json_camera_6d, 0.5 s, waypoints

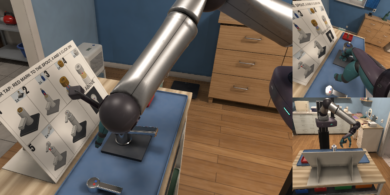R -116 102 689, -41 68 60, 29 -53 80, 55, tips 15 12 124, 24 82 125, 6 82 125, -10 40 66, -21 39 59. Base. Camera 614, 0 -83 -56
{"arm": {"position": [-0.116, 0.102, 0.689], "rotation": [-0.864, -0.504, -0.020, 0.290, -0.529, 0.797], "gripper": 0.055, "thumb": [0.015, 0.012, 0.124], "index": [0.024, 0.082, 0.125], "middle": [0.006, 0.082, 0.125], "ring": [-0.010, 0.040, 0.066], "little": [-0.021, 0.039, 0.059]}, "base": [0.000, 0.000, 0.000]}

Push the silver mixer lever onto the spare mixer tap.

{"arm": {"position": [-0.142, 0.217, 0.682], "rotation": [-0.853, -0.520, -0.043, 0.285, -0.533, 0.797], "gripper": 0.056, "thumb": [0.015, 0.011, 0.124], "index": [0.023, 0.082, 0.125], "middle": [0.006, 0.083, 0.125], "ring": [-0.010, 0.040, 0.066], "little": [-0.021, 0.039, 0.059]}, "base": [0.000, 0.000, 0.000]}
